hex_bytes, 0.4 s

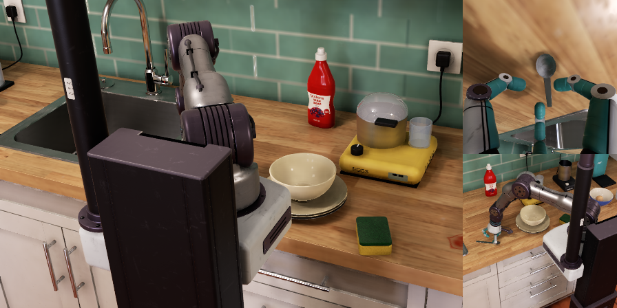R -139 849 1413, -3 98 19, -98 -6 16, 40, tips 0 -27 111, 23 13 111, -23 13 111. Camera 874, -3 49 87, 100 7 0

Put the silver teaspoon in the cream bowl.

7F384C8507FB7F67F3AA3800800800800800800800800800
